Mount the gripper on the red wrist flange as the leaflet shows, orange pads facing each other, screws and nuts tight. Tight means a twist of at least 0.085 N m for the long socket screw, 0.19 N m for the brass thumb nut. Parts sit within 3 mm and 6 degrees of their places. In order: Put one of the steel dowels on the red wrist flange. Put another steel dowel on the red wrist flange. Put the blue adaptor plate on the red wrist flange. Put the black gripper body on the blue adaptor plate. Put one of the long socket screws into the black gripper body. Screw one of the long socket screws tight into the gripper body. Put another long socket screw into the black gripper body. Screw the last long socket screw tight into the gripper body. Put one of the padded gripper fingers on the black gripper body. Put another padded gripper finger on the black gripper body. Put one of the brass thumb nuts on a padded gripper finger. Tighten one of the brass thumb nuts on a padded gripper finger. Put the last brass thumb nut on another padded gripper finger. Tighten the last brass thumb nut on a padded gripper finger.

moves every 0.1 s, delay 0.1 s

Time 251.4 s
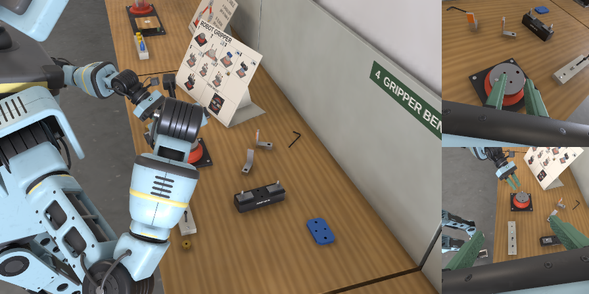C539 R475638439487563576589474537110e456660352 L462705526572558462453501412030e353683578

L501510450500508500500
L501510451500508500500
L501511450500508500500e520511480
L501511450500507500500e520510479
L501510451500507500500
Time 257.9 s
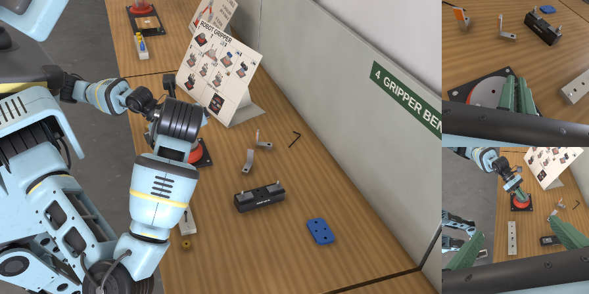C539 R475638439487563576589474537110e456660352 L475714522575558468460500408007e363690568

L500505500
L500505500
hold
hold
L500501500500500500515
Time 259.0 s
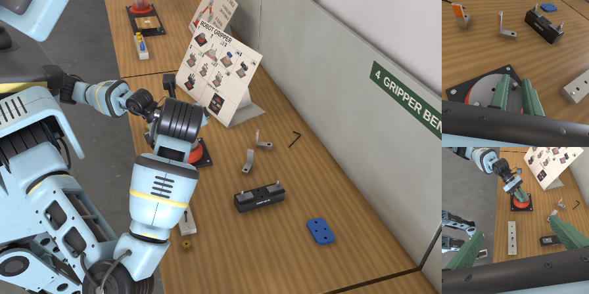C539 R475638439487563576589474537110e456660352 L475716522575558468460501408022e362690567

L485478507e490491514
L482474508e488489517
L484476508
L488482505
L494491502
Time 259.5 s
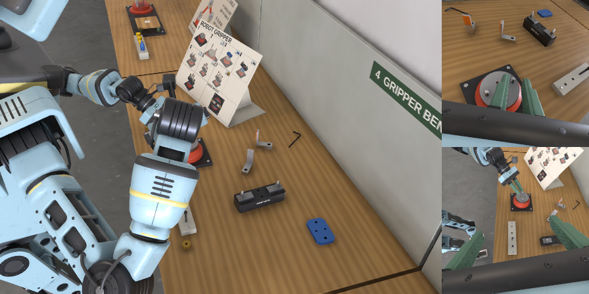C539 R475638439487563576589474537110e456660352 L467704525575558468461501408022e356685575

L498497501
hold
L500500500
R502501500500501500500 L499500501500500500538
R513503499500504501500 L494494509
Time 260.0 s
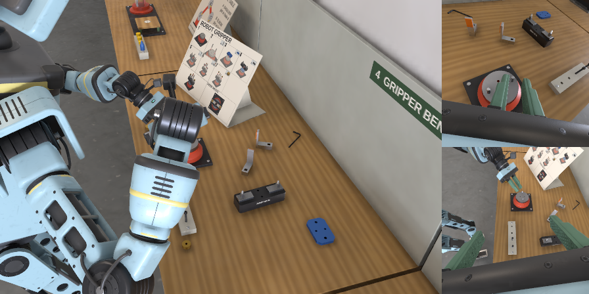C539 R475638439487563576589474536110e456660352 L466702526575558468460501408022e356685575

R527505499500509502500 L488487518
R540508499500514502500 L481480527
R549511499500517502500 L476475534
R552514499500518503500 L475473536
R553515498500519503500 L475474536
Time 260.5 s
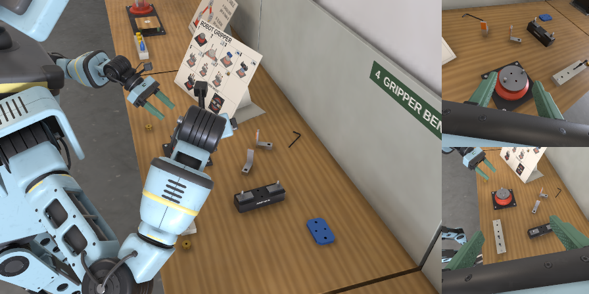C539 R497643439504563578597479512110e456659352 L455691541575558468461501408060e343675586

R553516498500519502500 L474474536
R553517499500519502500 L474473537
R552519500500519502500 L474473537
R552520500501519502500 L475473537
R551522500501519502500 L475474537
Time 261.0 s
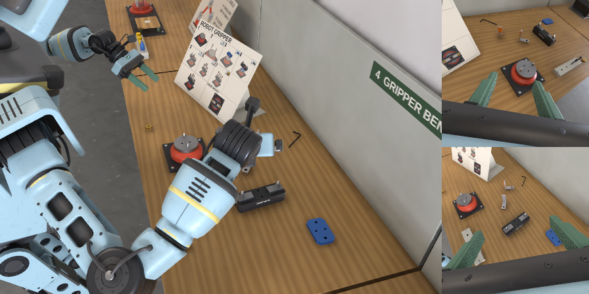C539 R523652438525563573597483481110e458654352 L441677559575557468461501408060e328663592

R550524500501519502500 L474474537e469470504
R548526500501519502500 L474474537
R547528501502520502500 L474473537
R545531501502520502500 L475474537
R542534501502519502500 L475473537
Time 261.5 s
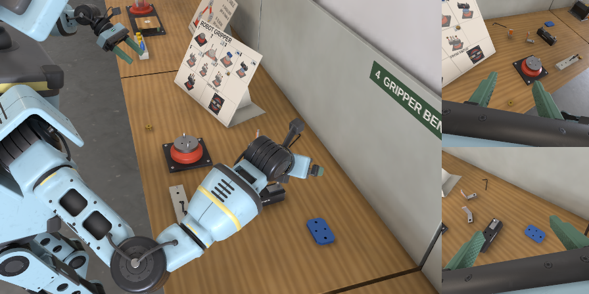C539 R552668437549563560583490444110e466660363 L425660582575557468460501408060e309645594

R538538502502519502500 L474473537
R534541502502519502500 L475474536
R527544502502519502500 L476475535
R520548503502519501500e499525523 L478477532
R511551503502519501500e494528520 L482482525
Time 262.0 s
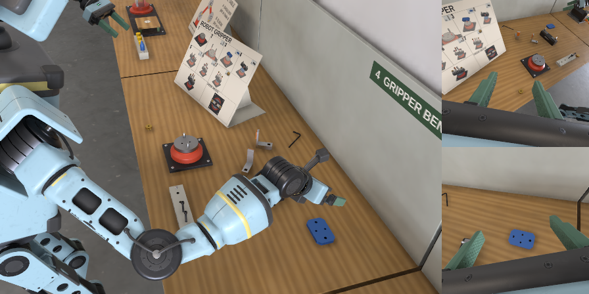C539 R569688438563564545561495421110e469668374 L412647599576557468460501408060e302638592

R502552503502519501500e490529518 L487487518
R494548502502518501500 L494493509
R488543502502517501500
R487535501502514501500
R489523501501510500500 L500500500
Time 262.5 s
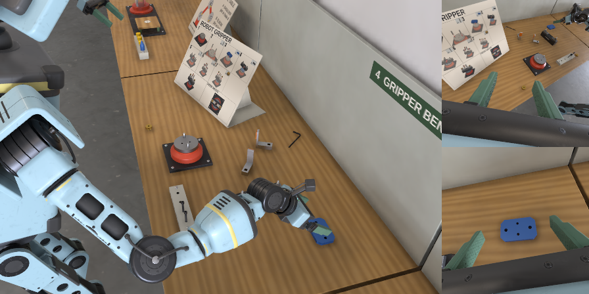C539 R567715439573564525533500405110e463683383 L408642606575557467460500408060e300636592

R494511501
R498504501
R500500499500500500500
hold
R500500500
hold
R503504501
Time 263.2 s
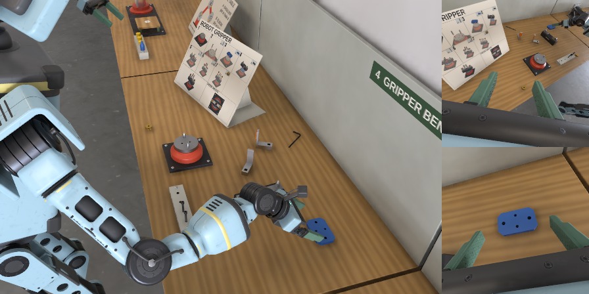C539 R565719439574564521527500404110e460687385 L408642606576557467460500408060e300636592

R509511503
R513515505
R515516505
R514515504
R511512504
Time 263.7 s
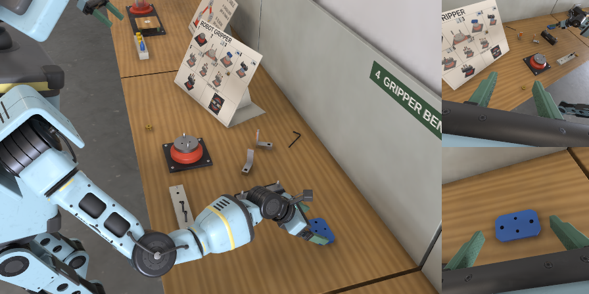C539 R570725440574564521527500404110e462687391 L408642606575557467460500408060e300636592

R510509503
R510509503
R507508502
hold
hold
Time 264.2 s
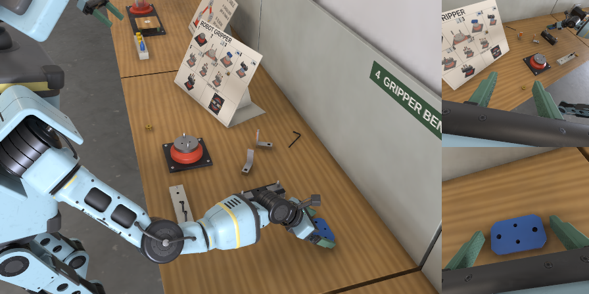C539 R576731442574564521526500404110e466686398 L408642606575557467460500408060e300636592

R500499500
hold
R501500500500500500460
R500500500500500500460
R500500500500500500460
R500500500
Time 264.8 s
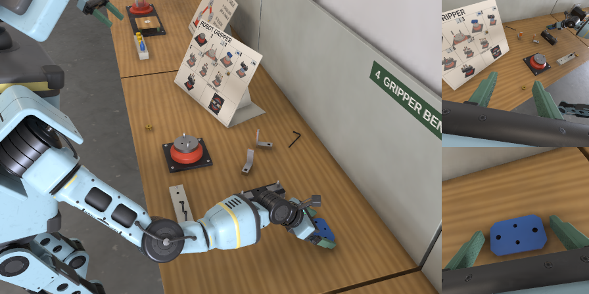C539 R576730442574564521526500404110e466686398 L408642606575557467460500408060e300636592

hold
R500500500500500500460
R500500500500500500460
R500500500500500500490
R500496500500500500490
R500489500500500500490
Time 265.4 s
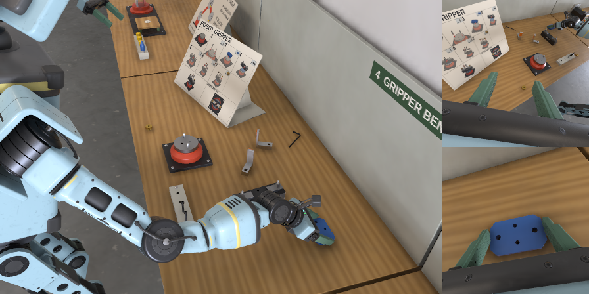C539 R576730442574564521526500404087e466686398 L408642606575557467460500408060e300636592

R500482500
R500477500
R500477499
R500480500
R500487500
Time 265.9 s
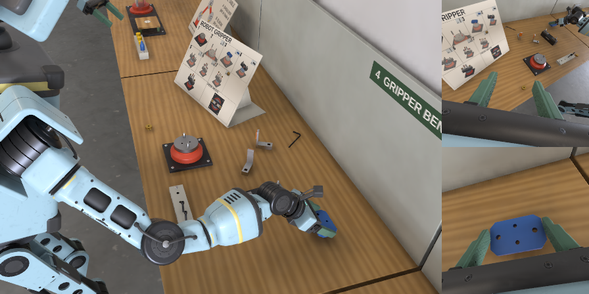C539 R576720442574564521526500404087e467684395 L408642606576557467460500408060e300636592

hold
hold
hold
B500502498
B499506493
B497512486
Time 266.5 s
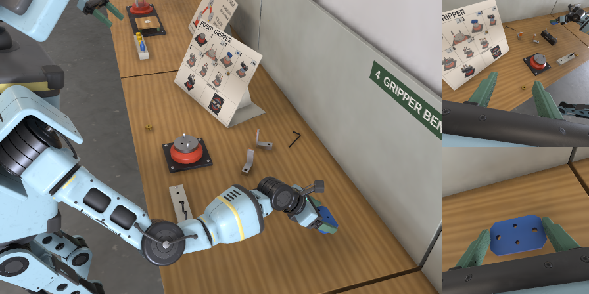C539 R576718442574564521526501403087e467683394 L408642606575557467460500408060e301636592

B495519479
L498500501500500500500 B493525473
R499498501 B492529468
B492532464
B492534462
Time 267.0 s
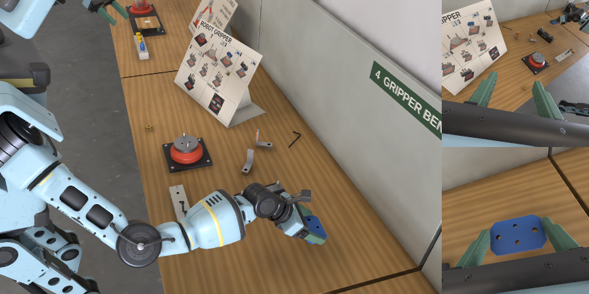C539 R565718431576564514518501402087e452683393 L412642609572557461452500412060e304636605

B492534462
L500501501 B492533464
B493531466
B494527469
B494522474
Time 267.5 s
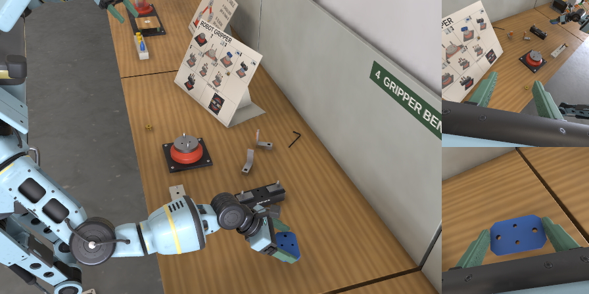C539 R545717416577564503504500400087e429683395 L419642614566557451440500420060e312636625

B495517481
B497511487
B499505494
hold
hold
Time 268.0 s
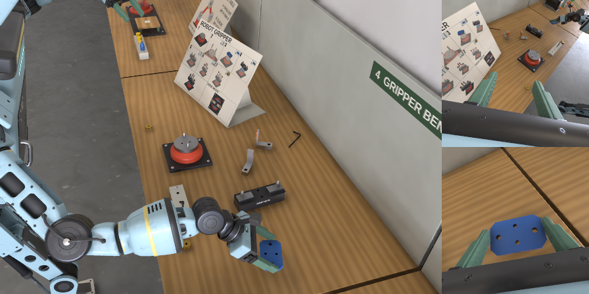C539 R536717410577564498497500400087e418683396 L423642616563557447435500424060e317636634

hold
hold
hold
hold
hold
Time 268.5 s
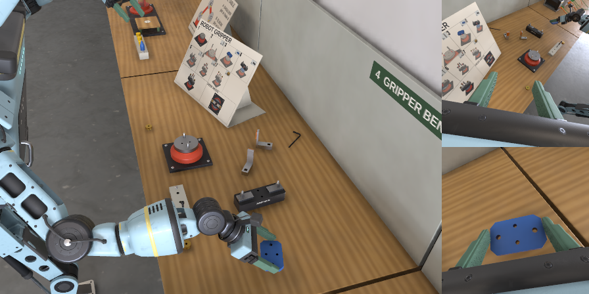C539 R536717410577564498497500400087e418683396 L423642616563557447435500424060e317636634

R495490506500499500500
R489479514500498500500
R480475524500498500500
R474477533500497500500
R471480539500497500500
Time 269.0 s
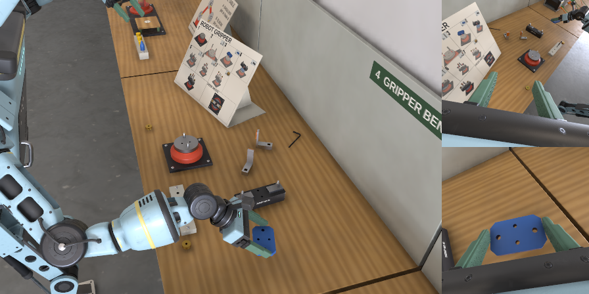C539 R529709419577564500500500400087e416684394 L423642616563557447435500424060e317636634

R470484542500497500500
R470488543500497501500
R470489544500497501500e499503503
R470491546500496500500e506491494
R471492545500496500500e513480489
